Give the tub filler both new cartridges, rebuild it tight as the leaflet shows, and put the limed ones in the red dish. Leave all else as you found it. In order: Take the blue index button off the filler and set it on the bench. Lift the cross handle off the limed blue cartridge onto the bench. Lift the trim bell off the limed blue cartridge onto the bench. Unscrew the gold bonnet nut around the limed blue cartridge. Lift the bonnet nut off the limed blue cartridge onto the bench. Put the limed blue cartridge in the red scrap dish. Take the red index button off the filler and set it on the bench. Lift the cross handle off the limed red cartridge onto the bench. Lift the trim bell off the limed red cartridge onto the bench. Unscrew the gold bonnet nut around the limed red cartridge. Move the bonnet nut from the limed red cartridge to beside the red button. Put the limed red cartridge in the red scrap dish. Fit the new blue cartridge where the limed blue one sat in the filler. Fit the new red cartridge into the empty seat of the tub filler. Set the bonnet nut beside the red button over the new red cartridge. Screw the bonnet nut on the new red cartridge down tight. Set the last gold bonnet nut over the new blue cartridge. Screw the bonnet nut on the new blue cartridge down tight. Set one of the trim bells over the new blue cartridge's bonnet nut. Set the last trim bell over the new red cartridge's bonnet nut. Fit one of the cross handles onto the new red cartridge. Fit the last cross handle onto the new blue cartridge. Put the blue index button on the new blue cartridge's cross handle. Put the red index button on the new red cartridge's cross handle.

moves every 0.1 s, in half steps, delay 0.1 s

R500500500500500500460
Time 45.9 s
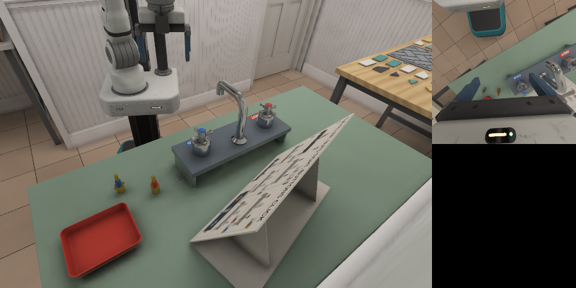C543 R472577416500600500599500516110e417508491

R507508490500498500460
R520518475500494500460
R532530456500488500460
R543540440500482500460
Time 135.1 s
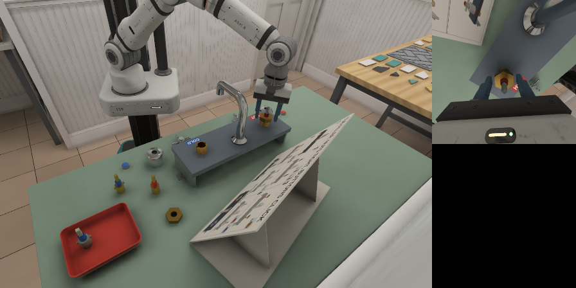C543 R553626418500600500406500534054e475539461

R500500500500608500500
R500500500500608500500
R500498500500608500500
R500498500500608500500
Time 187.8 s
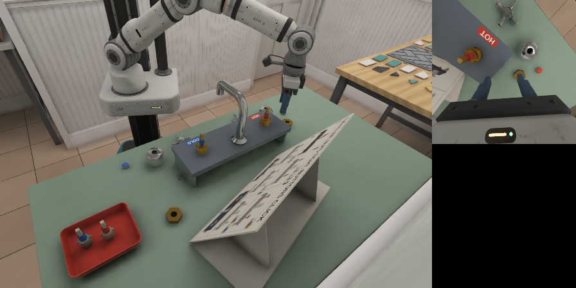C543 R570623433500600500525500597058e485547467

R545544537500574500500
R543548536500570500500
R535546529501556498500
R523540520501538498500
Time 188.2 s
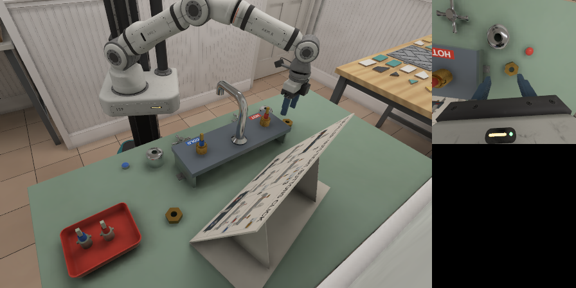C543 R579632441499600500572501570058e493556470

R512524510501520498500
hold
R500498500500500500500
hold
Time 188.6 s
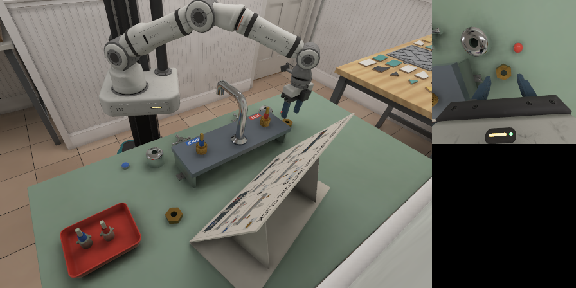C543 R582638443500600500583500556058e495560470

hold
hold
hold
R500524500
R500550500
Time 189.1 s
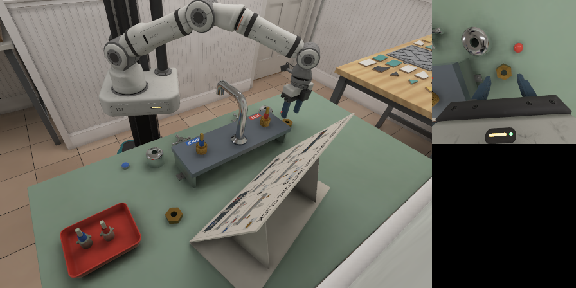C543 R582638443500600500583500556058e496560470

R500560500
R500548500
R499526502
hold
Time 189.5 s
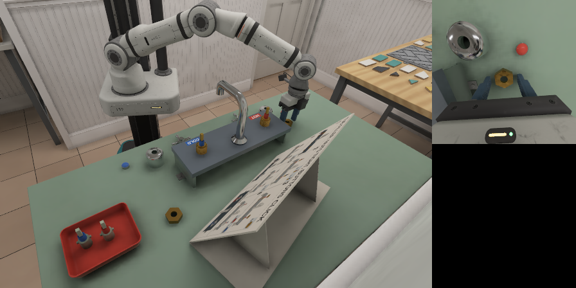C543 R582649443500600500583500556058e497564470

R500500500
R500498500500500500460
R500500500500500500460
R500500500500500500460
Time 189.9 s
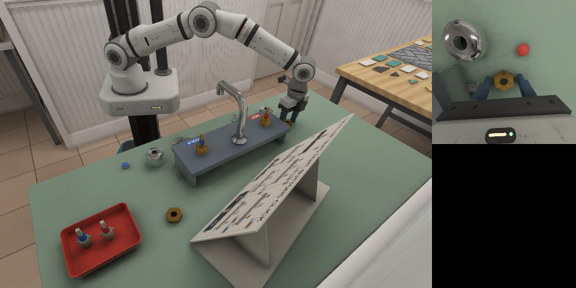C543 R582650443500600500583500556058e497564470

R500500500500500500460
R500500500500500500460
R500500500500500500490
R500500500500500500490
R500500500500500500490
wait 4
R498472499500486500507
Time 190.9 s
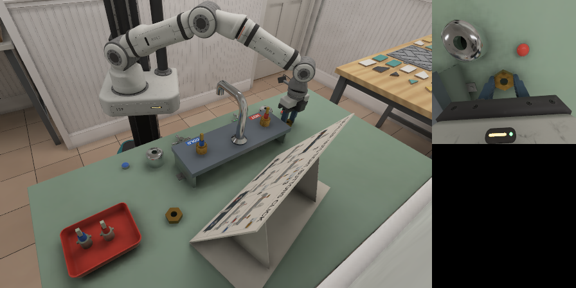C543 R582650443500600500583500556040e498564470

R495446496500468500500
R486432490500446500500
R479436485500428500500
R474444482500420500500
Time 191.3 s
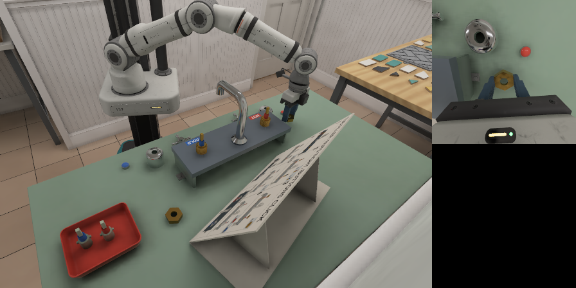C543 R581641442500600500568500573040e495560470

R472450481500418500500
R475456480499418502500
R475460480499418502500
R474462482499418502500
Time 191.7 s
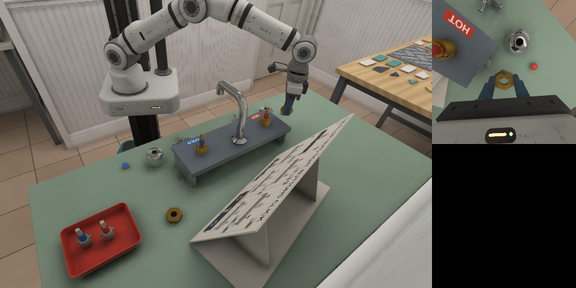C543 R576630438500600500515500599040e490552469

R472462481500418500500
R473466479500418500500
R475466480500418500500
R473468479499418502500
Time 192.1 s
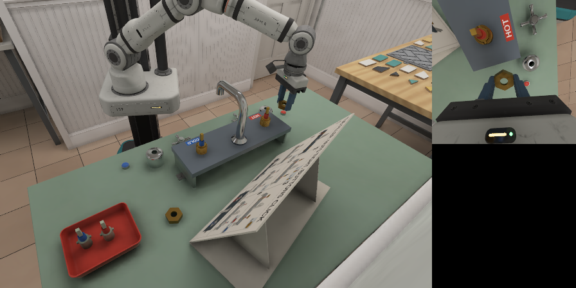C543 R570622434500600500455500590040e485546468

R473468479499418502500
R473470479500418500500
R471470479500418500500
R470470476499418502500
